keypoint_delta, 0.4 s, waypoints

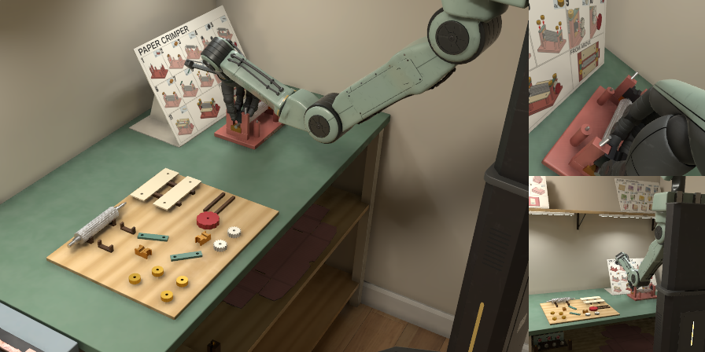R -53 1001 1841, 0 100 2, 49 -2 87, 14, tips 19 40 149, 28 74 150, 6 74 149, -17 70 146. Base. Camera 1099, 1 55 83, 100 -3 0

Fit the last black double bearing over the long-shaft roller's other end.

R500516500506499510492500486t501509498i500494498m500497499r500498499 B500500500
